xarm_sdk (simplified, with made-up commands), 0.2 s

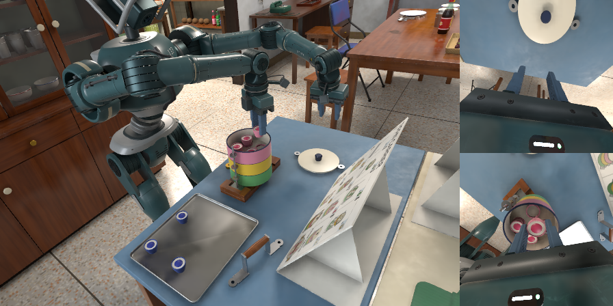R 454 65 204, 0 0 -100, 89 -45 0, 35. L 582 312 163, 0 26 -97, -100 -1 0, 44. Base. Camera 899 -582 667, -55 61 -57, 79 61 -11
right.set_servo_cartesian([454.0, 64.6, 203.6, -179.9, -0.2, 63.0])
right.set_gripper_position(271)
left.set_servo_cartesian([582.1, 312.0, 162.6, -179.9, 14.8, -89.6])
left.set_gripper_position(342)
base.move(0.0, 0.0, 0.0)

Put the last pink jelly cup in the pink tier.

right.set_servo_cartesian([452.0, 75.0, 204.1, -179.9, -0.4, 63.0])
right.set_gripper_position(233)
left.set_servo_cartesian([582.1, 311.8, 162.9, -179.9, 14.8, -89.6])
base.move(0.1, 0.0, 0.0)
